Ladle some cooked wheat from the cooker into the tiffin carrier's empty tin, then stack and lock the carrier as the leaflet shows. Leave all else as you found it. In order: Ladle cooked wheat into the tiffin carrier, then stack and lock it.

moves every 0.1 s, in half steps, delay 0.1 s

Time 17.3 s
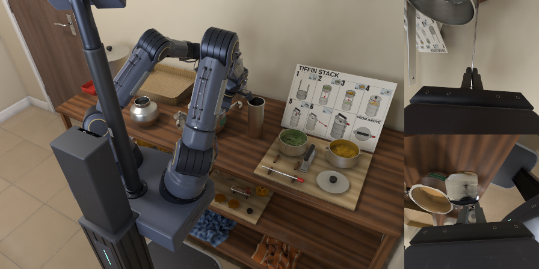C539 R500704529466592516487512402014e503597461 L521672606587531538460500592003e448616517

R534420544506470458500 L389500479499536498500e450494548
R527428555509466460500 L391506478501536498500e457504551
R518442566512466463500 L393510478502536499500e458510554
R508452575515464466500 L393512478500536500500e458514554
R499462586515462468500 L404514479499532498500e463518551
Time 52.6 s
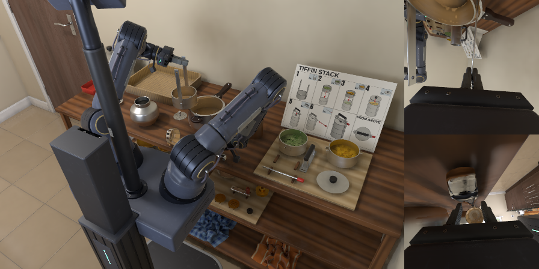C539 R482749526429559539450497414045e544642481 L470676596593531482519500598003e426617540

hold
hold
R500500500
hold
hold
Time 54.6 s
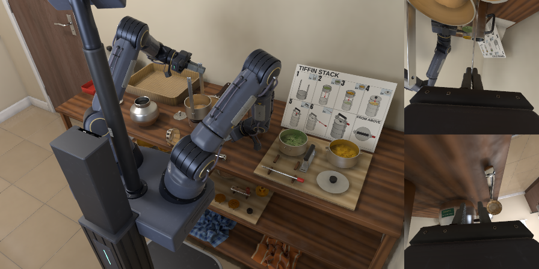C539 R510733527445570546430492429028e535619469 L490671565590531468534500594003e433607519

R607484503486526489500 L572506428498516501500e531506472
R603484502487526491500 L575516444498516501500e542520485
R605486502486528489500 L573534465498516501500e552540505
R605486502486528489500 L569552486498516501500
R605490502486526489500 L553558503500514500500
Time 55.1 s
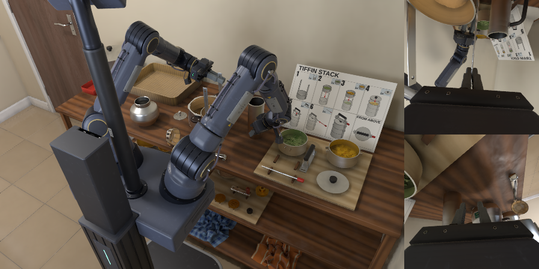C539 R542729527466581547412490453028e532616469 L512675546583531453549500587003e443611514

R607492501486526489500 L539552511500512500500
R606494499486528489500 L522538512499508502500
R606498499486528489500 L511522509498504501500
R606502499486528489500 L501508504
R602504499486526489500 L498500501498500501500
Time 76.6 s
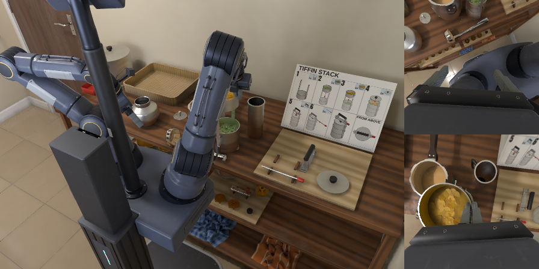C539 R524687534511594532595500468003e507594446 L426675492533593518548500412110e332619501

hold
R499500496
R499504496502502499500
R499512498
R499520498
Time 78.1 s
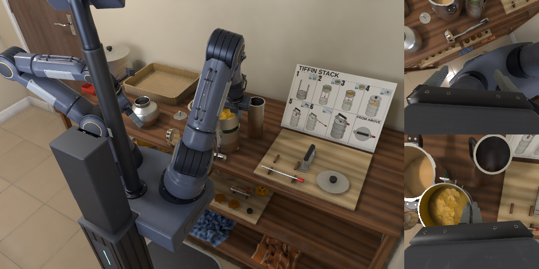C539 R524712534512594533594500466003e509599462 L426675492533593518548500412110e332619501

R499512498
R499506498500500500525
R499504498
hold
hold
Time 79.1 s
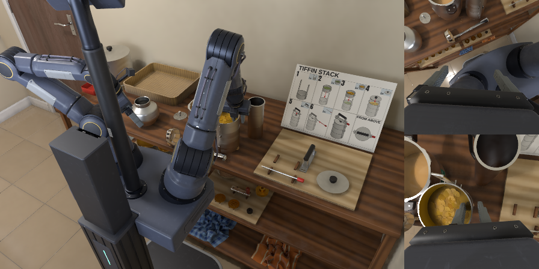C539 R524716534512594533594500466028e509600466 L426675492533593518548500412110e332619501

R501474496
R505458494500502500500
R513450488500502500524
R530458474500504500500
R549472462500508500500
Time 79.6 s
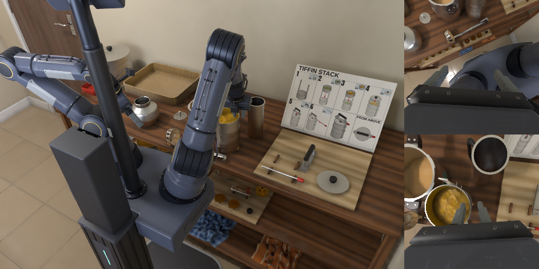C539 R525708533512594533594500466028e509598459 L426675492533593518548500412110e332619501

R564488449500510500500
R578496439500510500500
R583506435498512501500
R585514435498512501500
R585520435500512500500
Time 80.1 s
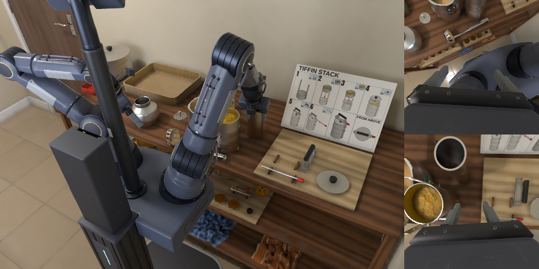C539 R543705519514594531590500457052e514597447 L426675492533593518548500412110e332619501

R580526438500512500500
R580530438500512500500
R581534436498512501500
R580538438498512499500
R576538442499512498500
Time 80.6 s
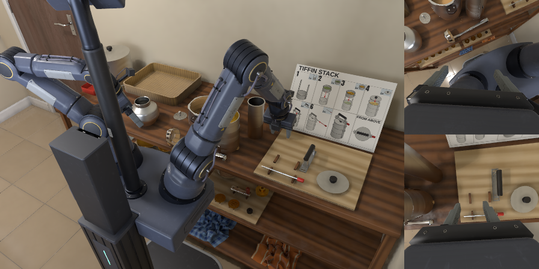C539 R565713501517594529585501447052e522600442 L427675492533593518548500412110e331619501

R576540440500512500500
R574540442500512500500
R574540442498512501500
R574540440498512501500 L498500499
R574540440499512498500
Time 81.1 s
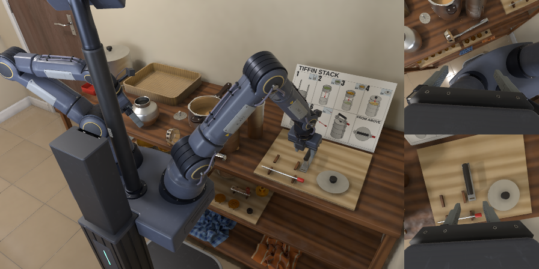C539 R586724485520595526578501438052e534609440 L427675492533593518548500412110e331619501

R573538443499512498500
R564534449500510500500
R554530457500508500500
R537520470500506500500
R522510483499504498500
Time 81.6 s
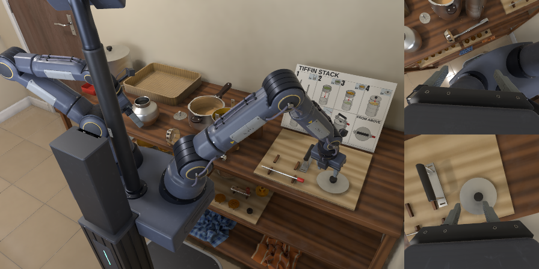C539 R605735470522595523572501431052e546620435 L427675492533593518548500412110e331619501

R508502491
hold
R500498500
hold
R500500500
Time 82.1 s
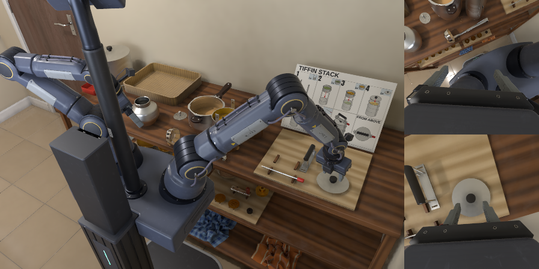C539 R608737467523595523571500429052e547622434 L427675492533593518548500412110e331619501

R501508502
R502520506
R507532510
R508540514
R508536512
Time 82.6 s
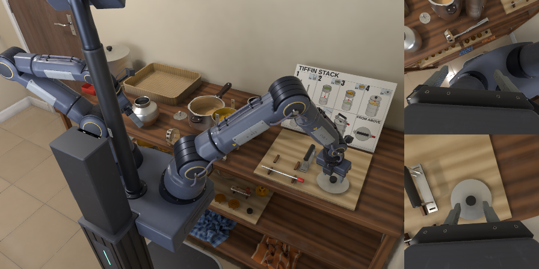C539 R609741469523595523571500429052e550625436 L426675492533593518548500412110e331619501

R505526509
R503512503500500500500
hold
hold
R498496499500500500460
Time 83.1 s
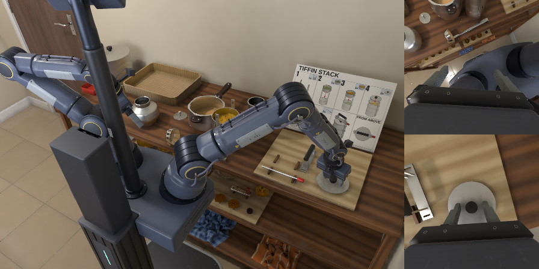C539 R611747471522595522571500430052e553630438 L427675492533593518548500412110e331619501

R498498499500500500460
R498498501500500500460
hold
hold
R499498498500500500460
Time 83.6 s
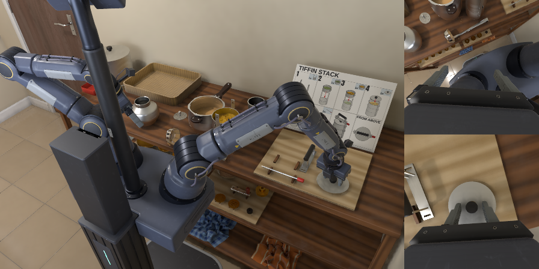C539 R611747471522595522571500430043e553630438 L427675492533593518548500412110e331619501

R499498498500500500472
hold
hold
hold
hold
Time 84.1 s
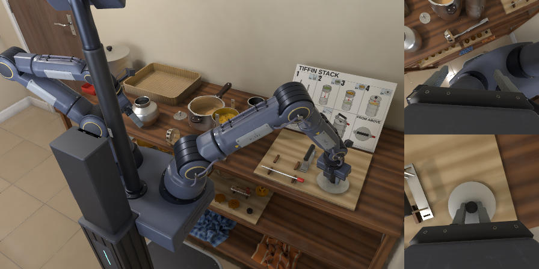C539 R611747471522595522571500430026e553630438 L427675492533593518548500412110e331619501

hold
R498488499
R498474501
R491452505500496500500
R480434510500494500500
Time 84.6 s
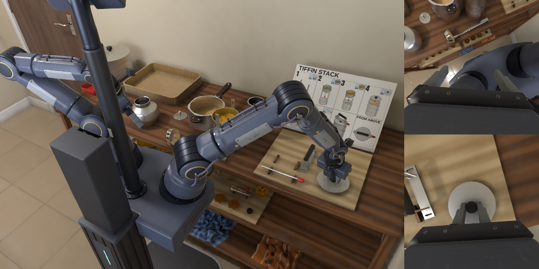C539 R611746471522595522571500429026e552628437 L427675492533593518548500412110e331619501

R463424522500488500500
R444428536500480500500
R432428544500476500500
R428432545500476500500
R426438547500476500500
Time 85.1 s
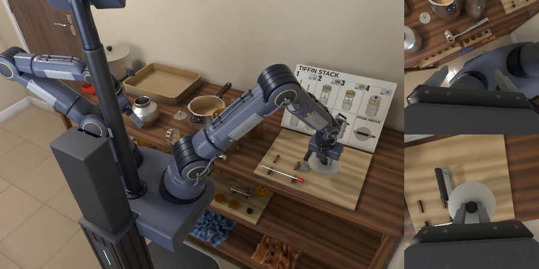C539 R599726478519595525580500440026e541614436 L427675492533593518548500412110e331619501

R423442548501474502500
R419444551501474502500
R417450552500476500500
R414456553500476500500
R414462553501476502500
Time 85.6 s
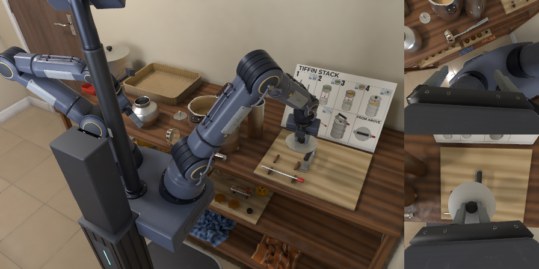C539 R578710493513595529592500461026e528603435 L426675492533593518548500412110e331619501

R412466556501474502500
R412472556500476500500
R409474559500476500500
R408478557500476500500
R410480556500476500500
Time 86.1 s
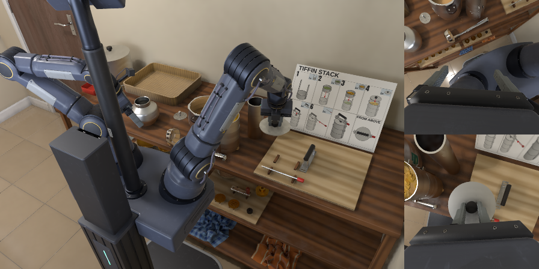C539 R557702507506595531598500481026e521599436 L426675492533593518548500412110e331619501

R408482557501476502500
R408482557502476501500
R412482556502476499500
R410480556500476500500
R410480554500478500500
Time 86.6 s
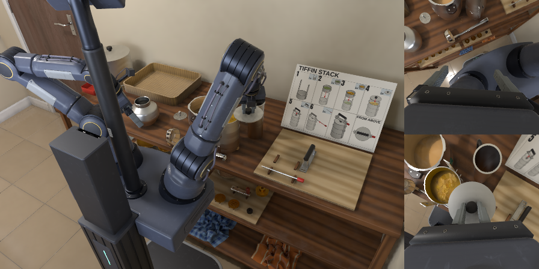C539 R533697523499595532600500504026e519599442 L426675492533593518548500412110e331619501

R420484547500480500500
R435486540501482502500
R456490528501488502500
R471492515500492500500
R487494506502496499500
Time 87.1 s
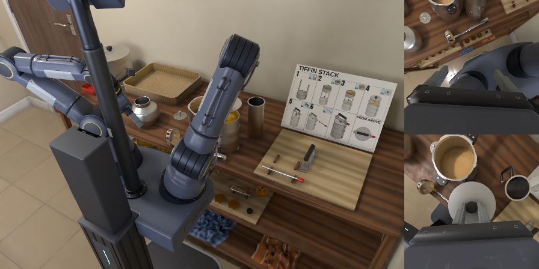C539 R512693537493595531597500523026e518599451 L426675492533593518548500412110e331619501

hold
hold
hold
hold
R501506496
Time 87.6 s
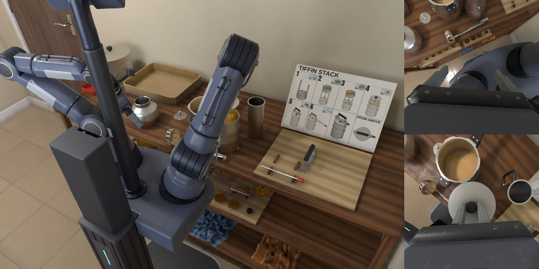C539 R509693539492595531597500525026e517599452 L426675492533593518548500412110e331619501

R502514493498500501500
R503518495
R499518498
R499518498
R499518498
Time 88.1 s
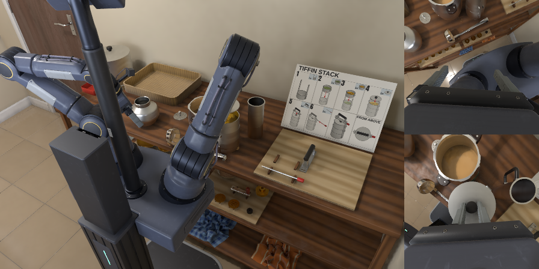C539 R510697538492595530597500525026e518600453 L426675492533593518548500412110e331619501

R499518498
R499518498
R499518498
R501518498
R501518498
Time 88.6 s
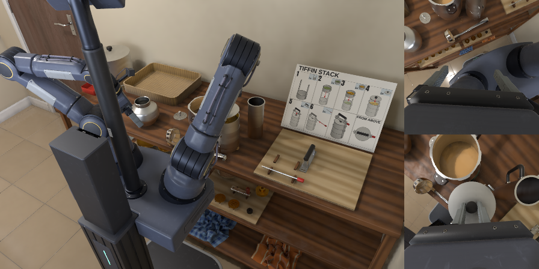C539 R510702538492595530597500525026e519602456 L426675492533593518548500412110e331619501

R499518498
R499520498
R499518498
R499514498
R499510498500500500526
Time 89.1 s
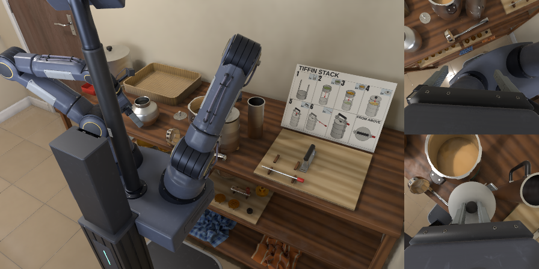C539 R510708538492595530597500525026e520603459 L426675492533593518548500412110e331619501

R499504498
hold
hold
hold
hold
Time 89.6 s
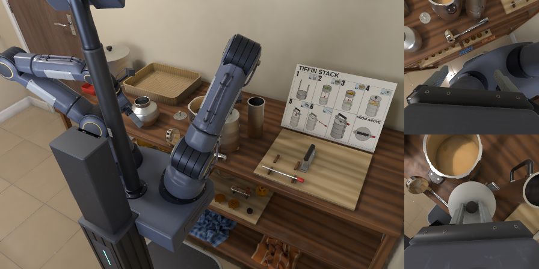C539 R510709538492595530597500525040e520603460 L426675492533593518548500412110e331619501

hold
hold
R499490498
R499478498
R505462496502502499500
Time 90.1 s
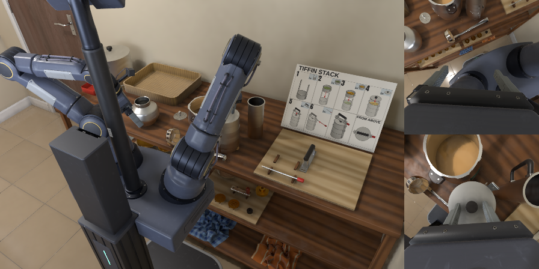C539 R510709538492595530597500525052e520603460 L426675492533593518548500412110e331619501

R512452492500504500490
R528462483500508500500
R547482477500512500500
R568500469500518500500
R585512462502522499500
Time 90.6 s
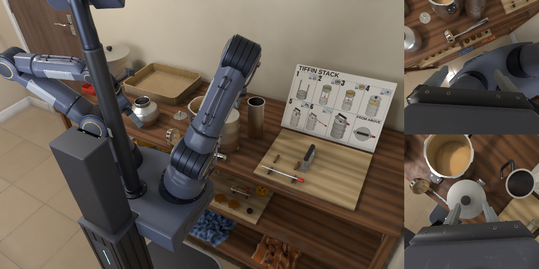C539 R516700535494595531598500519048e519600452 L426675492533593518548500412110e331619501

R592520458501524498500
R591526456499524498500
R590530458500524500500
R590534460500526500500
R590538458499526498500
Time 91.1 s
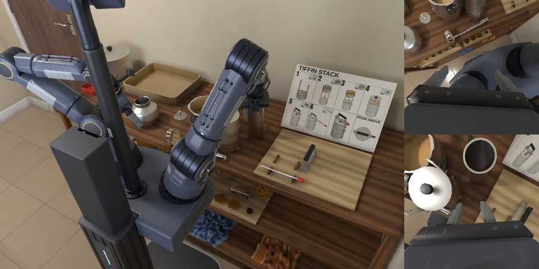C539 R540705524501595532600500497042e523601446 L426675492533593518548500412110e331619501

R586540460501524498500
R586540460501524498500
R588542459499526498500
R585542462499524498500
R585542462499524498500
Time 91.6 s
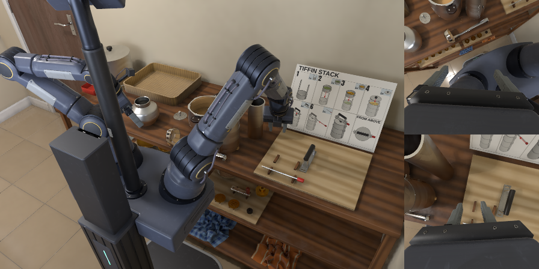C539 R564717513510595530596499473042e530606447 L426675492533593518548500412110e331619501

R582542461502524499500
R582542461501524498500
R571536466499520498500
R560530471499518498500
R540518480502512499500
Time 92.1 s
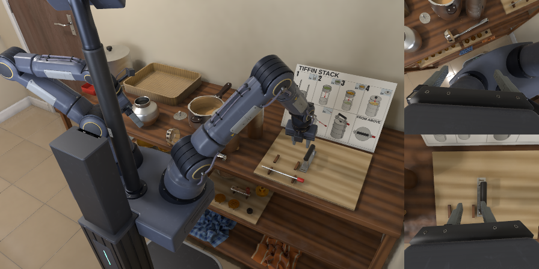C539 R587729502517595528588498453042e540615448 L427675492533593518548500412110e331619501

R525510486502508499500
R510504493
hold
hold
hold
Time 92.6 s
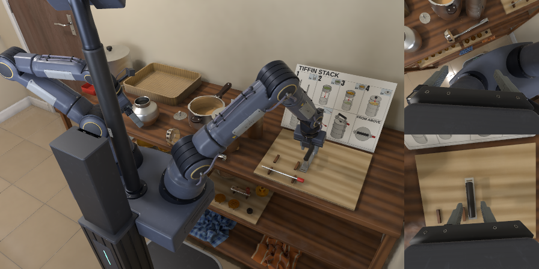C539 R593732499519594527585498447042e543619447 L427675492533593518548500412110e331619501

hold
hold
R498496501
hold
R498498499
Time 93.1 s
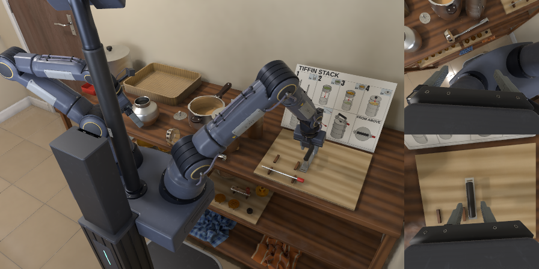C539 R593732499519594527585498447042e543618447 L427675492533593518548500412110e331619501

hold
hold
R501508502
R502520508
R505532511498500499500
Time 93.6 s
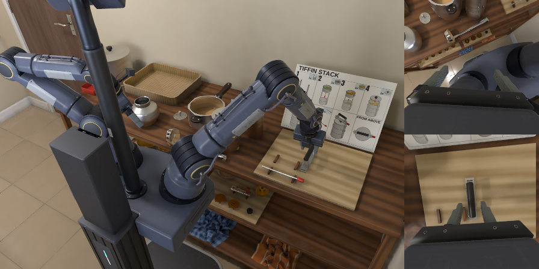C539 R593733500519594527585498447042e544619448 L426675492533593518548500412110e331619501

R507538515
R506534513500498500500
R504524507
R503510503
R498502501
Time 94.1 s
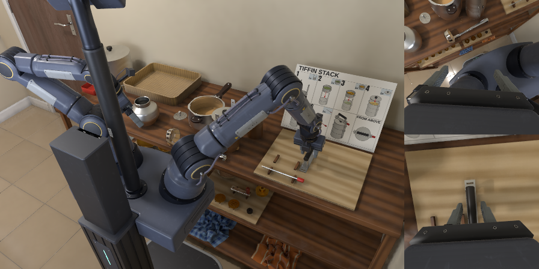C539 R595742503519595526586497448042e548626453 L427675492533593518548500412110e331619501

hold
R498498499500500500460
R499498498500500500460
R499498498500500500460
hold
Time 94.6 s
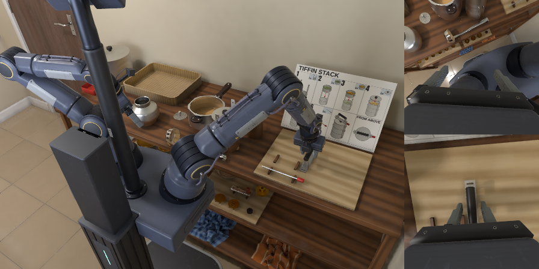C539 R595742503519595526586497448042e548626453 L427675492533593518548500412110e331619501

hold
R498498501499500498469
hold
hold
hold
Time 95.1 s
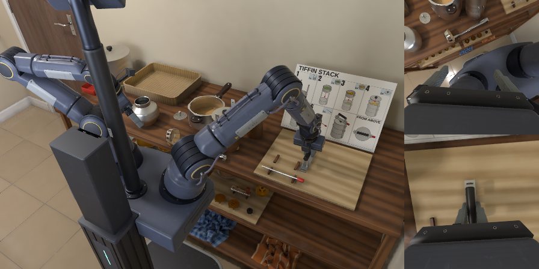C539 R595742503519595526586497448019e548626454 L427675492533593518548500412110e331619501

hold
hold
R499498498
hold
hold
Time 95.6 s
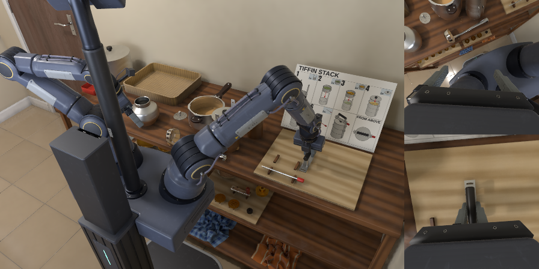C539 R595742503519595526586497448019e548626453 L427675492533593518548500412110e331619501

R499486498
R497472497
R487454500
R474444504
R448440509500502500500
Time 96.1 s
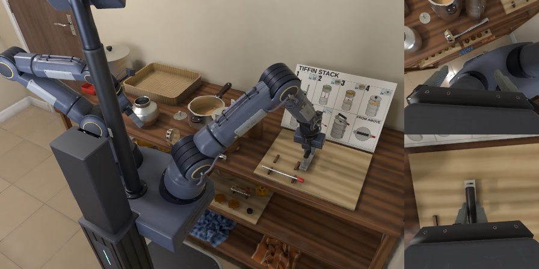C539 R594737503519595526586497448019e545622452 L427675492533593518548500412110e331619501

R422448513
R407448516500502500500
R402448515
R402448515501502502500
R403448517
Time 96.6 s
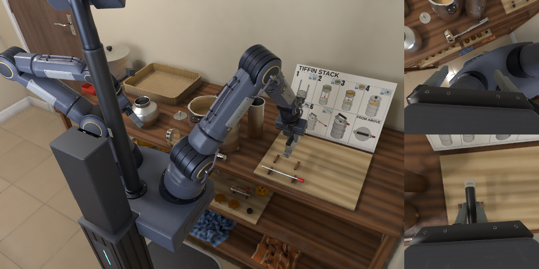C539 R574722507520594526585496447019e530607452 L426675492533593518548500412110e331619501

R403450519
R404450522500502500500
R407450526
R405448531500502500500
R408450534
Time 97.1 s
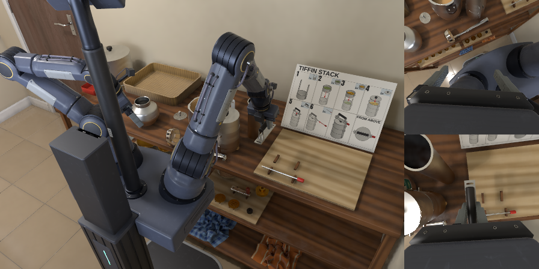C539 R547708514520594526584497445019e512597449 L426675492533593518548500412110e331619501

R412450541500502500500
R414452549
R419452556
R433460554501502502500
R442466551
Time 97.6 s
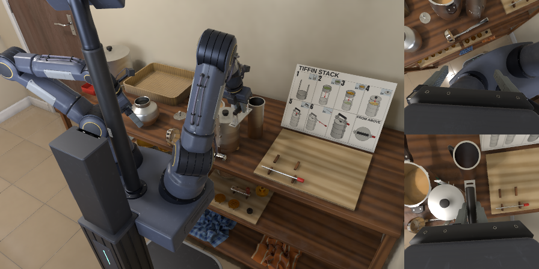C539 R524695526521594525583496444019e502593449 L426675492533593518548500412110e331619501

R461476537
R479486521500500500500
R492494509
hold
R499498498
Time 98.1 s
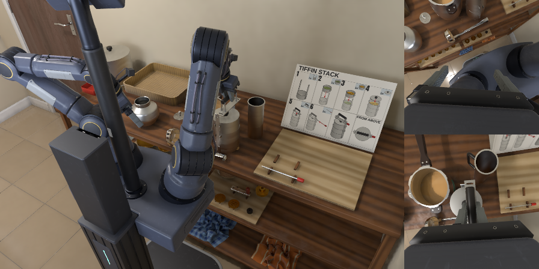C539 R515689536521595525582497443019e499593454 L426675492533593518548500412110e331619501

hold
hold
hold
hold
hold
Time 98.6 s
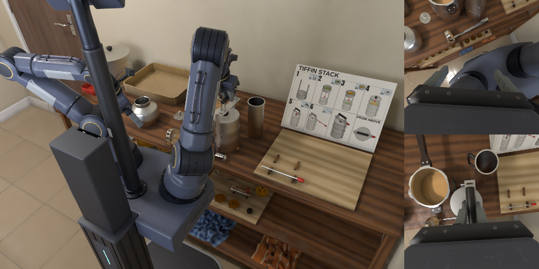C539 R514689536521595525582497443019e499593454 L426675492533593518548500412110e331619501

hold
R503500497
hold
hold
hold
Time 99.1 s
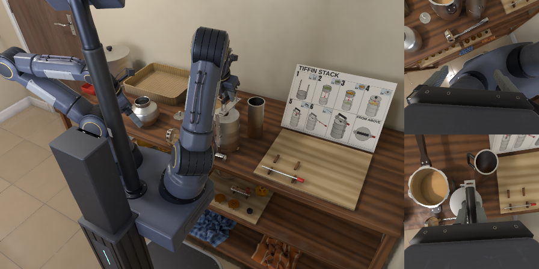C539 R515689536521595525582497443019e499593454 L426675492533593518548500412110e331619501

R498498501
R494500502
R490500503
R489500505
R491500505
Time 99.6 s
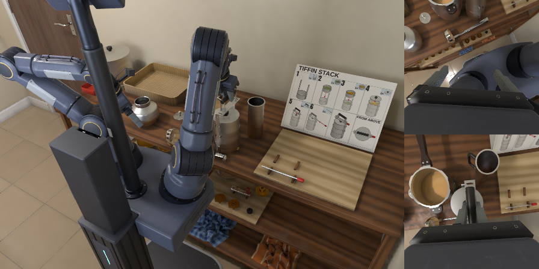C539 R514689536521595525582497443019e498593455 L426675492533593518548500412110e331619501

R491502505
R491502505
R491502505
R494504502
R498508501
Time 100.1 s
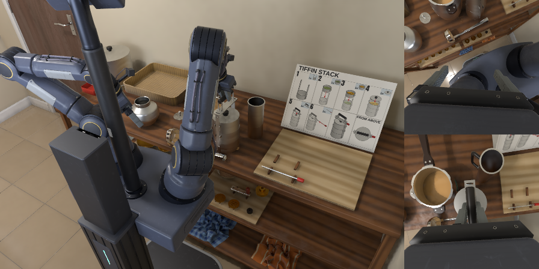C539 R511690538521595525582497443019e497594457 L426675492533593518548500412110e331619501

R499510498
R501510498
R501510498
R501510498
R499510498
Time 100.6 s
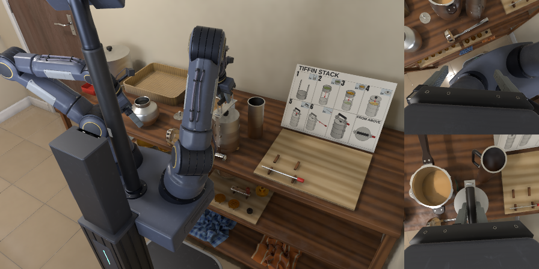C539 R511693539521595525582497443019e497594459 L426675492533593518548500412110e331619501

R499510498
R499510498
R501508496
R501508498
R501506498500500500523
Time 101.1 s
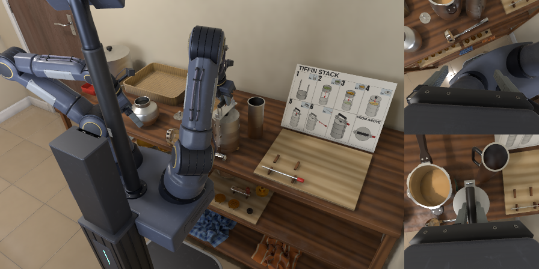C539 R511696539521595525582497443019e497595460 L426675492533593518548500412110e331619501

hold
R499500498
hold
hold
hold
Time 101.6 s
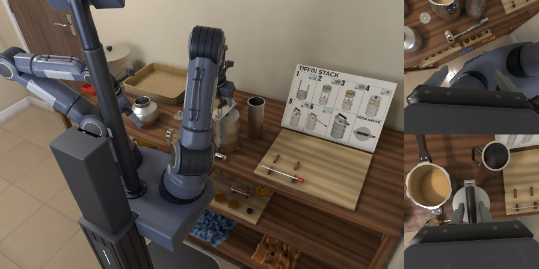C539 R511697539521595525582497443041e496595461 L426675492533593518548500412110e331619501

R501498498
hold
hold
hold
hold
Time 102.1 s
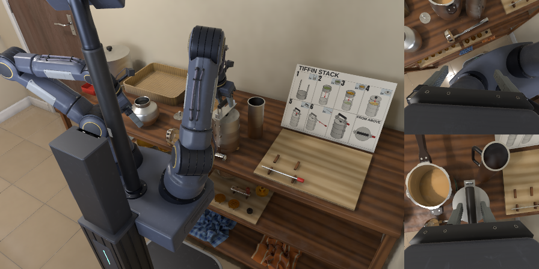C539 R511697539521595525582497443042e496595461 L426675492533593518548500412110e331619501

R499496498
R499486498
R501474498
R506458492500504500500
R516448483500508500494
